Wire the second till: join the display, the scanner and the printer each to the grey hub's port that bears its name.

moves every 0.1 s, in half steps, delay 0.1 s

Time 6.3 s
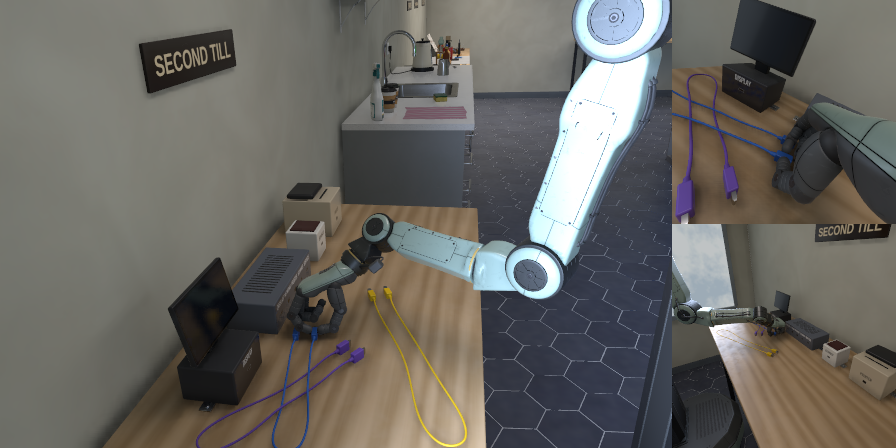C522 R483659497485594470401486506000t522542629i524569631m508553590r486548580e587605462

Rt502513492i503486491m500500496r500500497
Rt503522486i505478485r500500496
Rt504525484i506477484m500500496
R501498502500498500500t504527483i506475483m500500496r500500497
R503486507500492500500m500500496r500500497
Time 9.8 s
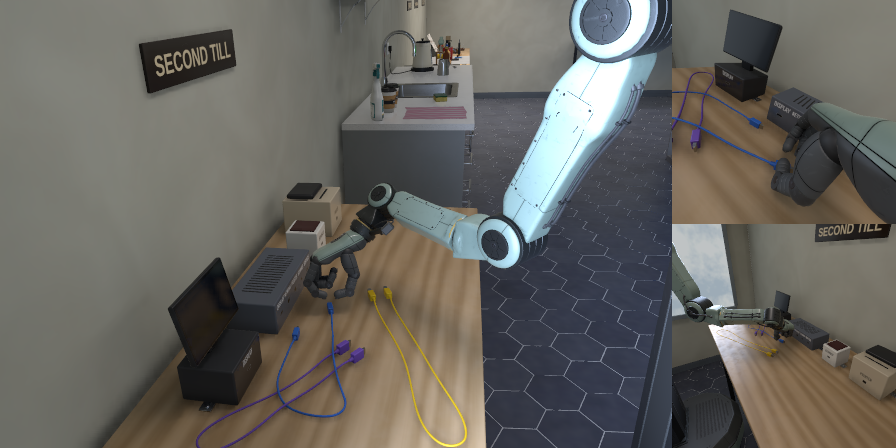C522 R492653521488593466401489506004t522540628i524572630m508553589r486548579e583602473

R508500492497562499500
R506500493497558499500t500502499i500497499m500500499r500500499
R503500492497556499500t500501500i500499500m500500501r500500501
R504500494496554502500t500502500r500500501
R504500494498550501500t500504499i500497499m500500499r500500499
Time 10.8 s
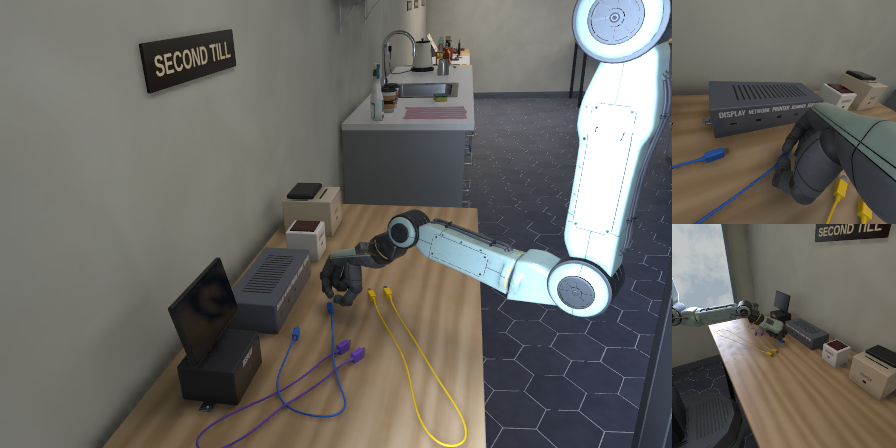C522 R494652518463592487452493588000t522542628i524570630m508552589r487548579e602607449

R501502493498542501500t500501500i500500501m500500501r500500501
R502500495498542501500i500499500r500500501
R502498495498544501500m500500501r500500501
R502498495498546501500
R501498493497550503500t500501500
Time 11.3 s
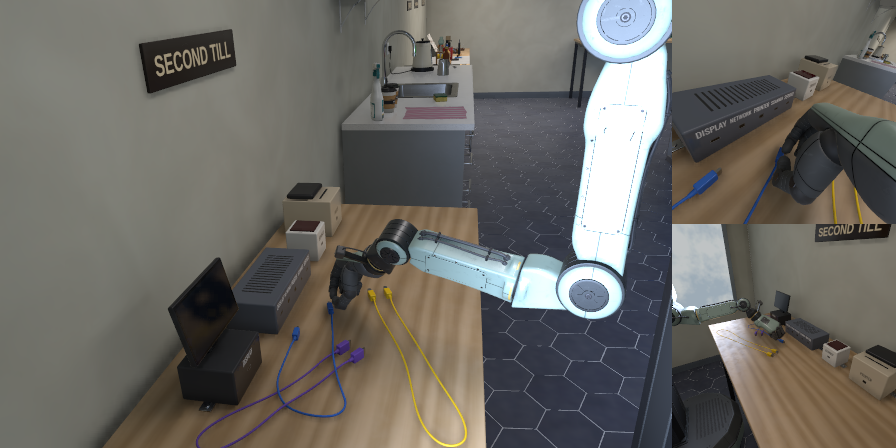C522 R495652517459591502492495600000t522543628i524570631m508552590r487548580e602607449

R500500491497554503500
R500500491499558503500
R500500491499560503500
R500500491497562503500i500499500r500500499
R499500492497562503500i499500500
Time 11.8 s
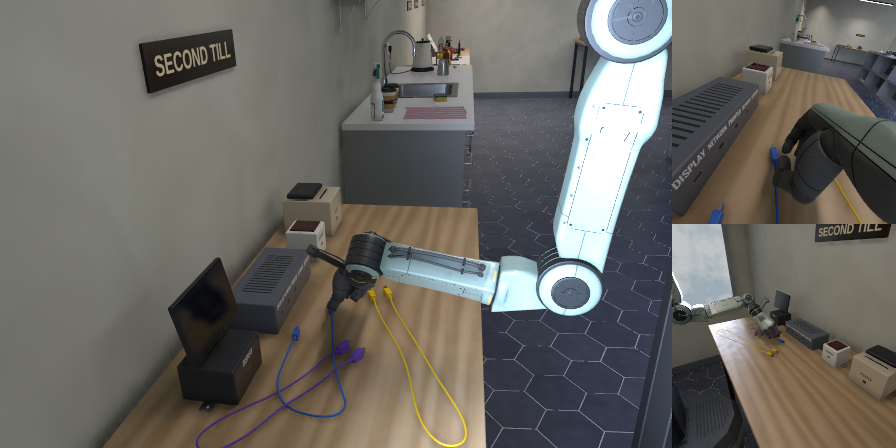C522 R495651516461589523545497589000t523544628i524569631m508552590r487548580e588606452

R499500492498560501500i500499500
R499500492498558501500
R499500494499550503500r500500501
R500502496498540501500
R501502497497528499500
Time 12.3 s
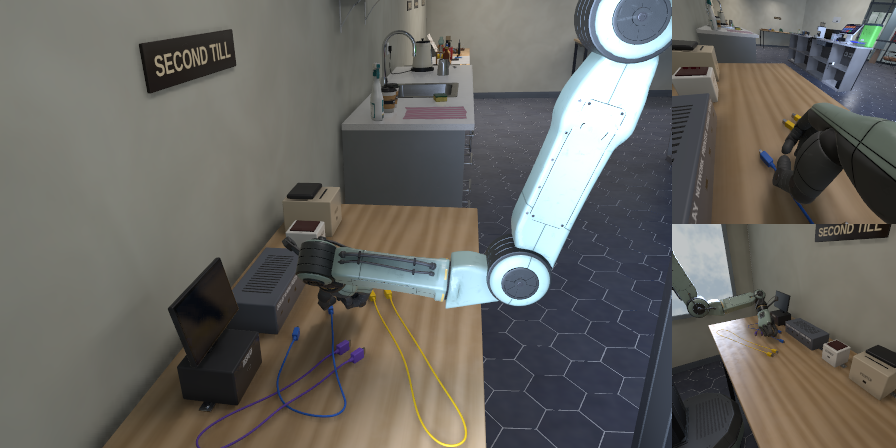C522 R496651514475588541584499554000t523544628i524569631m508552590r487548580e569601455

R499500498498518501500
hold
R500500500497502499500
hold
hold
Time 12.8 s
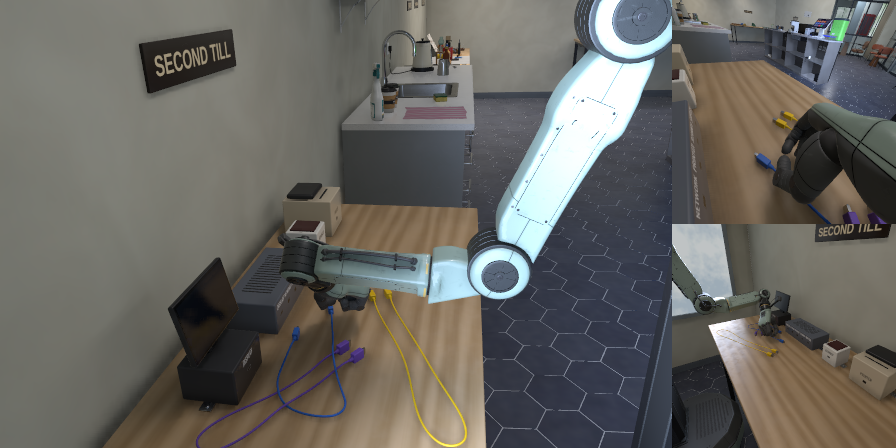C522 R496651514480588542590500544000t523544628i524569631m508552590r487549580e566600456

R500500504498504505500
R499502507496508511500
R498502510496510515500
R498502512495510518500
R497504514493512518500
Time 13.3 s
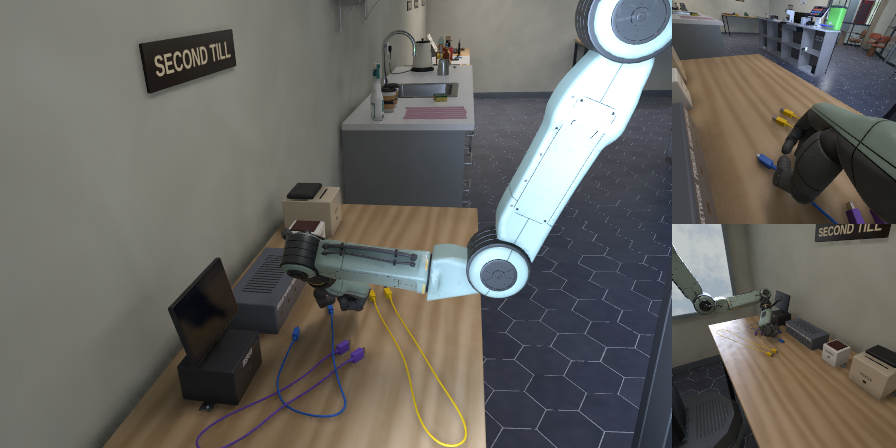C522 R495652516474587541592509538000t523544628i524569631m508552590r487549580e567600457

R496506515494514520500
R496508517494514520500
R496514517493512518500
R495516518494512520500
R496518517493512518500
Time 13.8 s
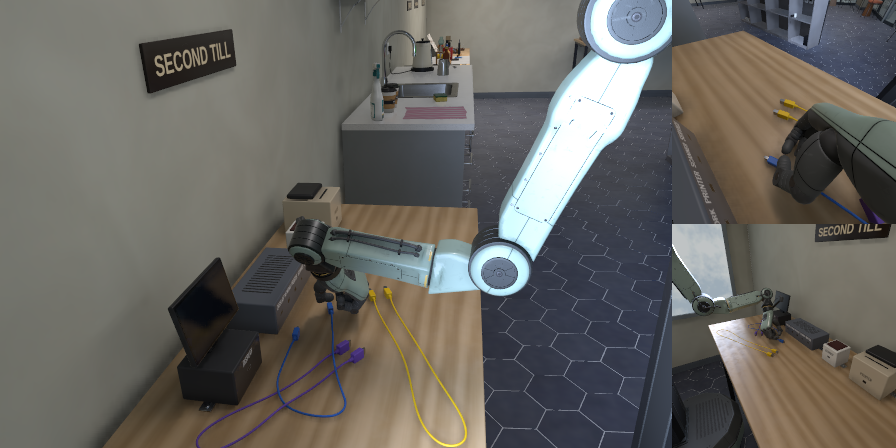C522 R494654520463584539592529525000t523544628i524569631m508552590r487549580e569601460

R498518512496506511500
R499516503
R502514499500498500500
R500510500500496500500
R497506499502496495500t499500501
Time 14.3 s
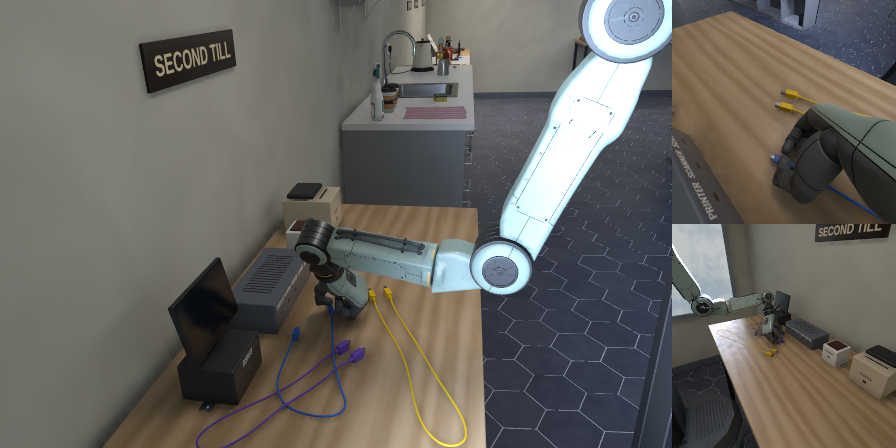C522 R493658522458582539591536521000t523544628i524569631m508552590r487549580e570601460

R493506499503498488500
R488504498505498481500
R487504499505498476500
R487502499505496476500t498498503
R486502497505496481500t498497504
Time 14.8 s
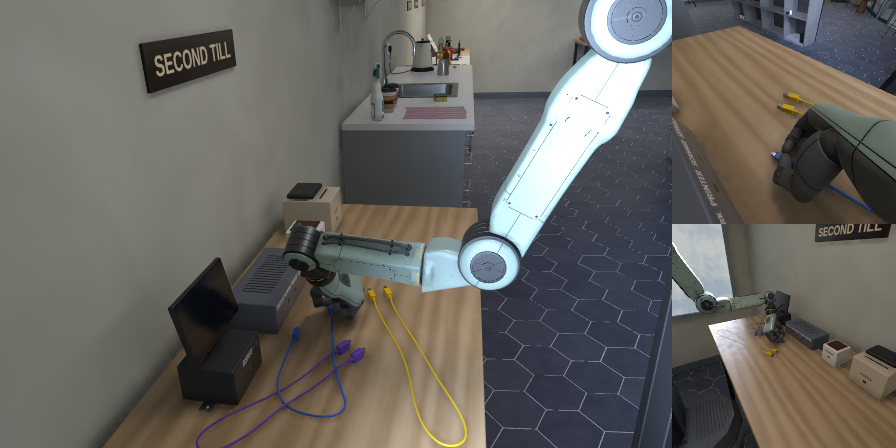C522 R491658522470586541595521525000t523546627i524569631m508552590r487549580e560597461

R484506498501498493500t498497504
R487510499497498503500t498497503
R491508500496498511500
R493504499496498515500t500500499
R493506499497496514500t500501498i499502502
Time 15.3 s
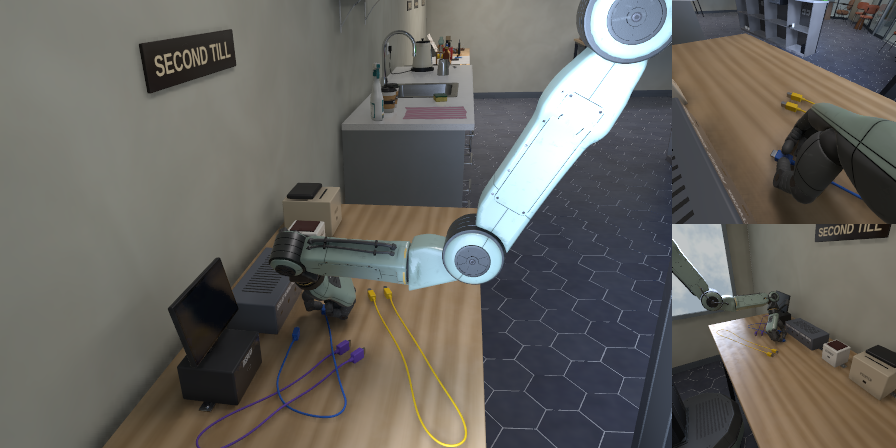C522 R488659521469586540594521527000t521542631i525567629m508552590r487549580e559597462

R491508500498496510500t501501498i499504502
R496510500t501499499i499506503
R501512502499498503500t501499499
R503512503498496501500t500496500i498510504
R505510502t500497500i497511505
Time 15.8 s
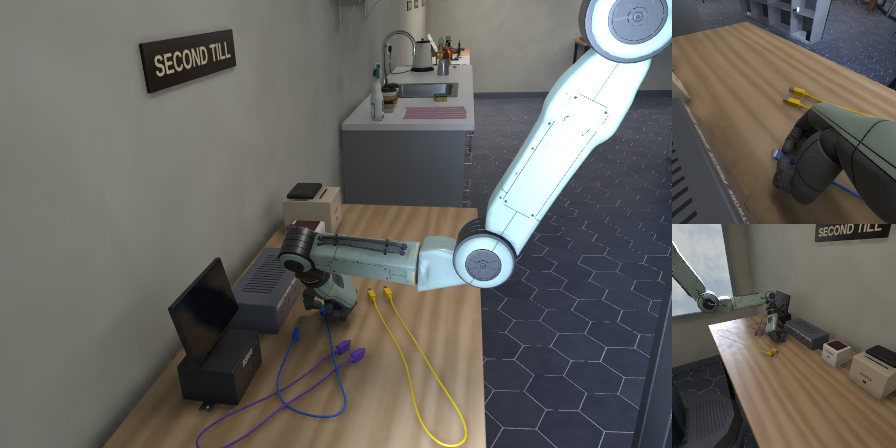C522 R487659522463585538592528529000t522542629i525567628m508552590r487549580e563598461

R503510501499496503500i497512505
R498512501i498511505
R496508500500498500500i500500499
R491506500501498497500i501497499
R489506500i501495499
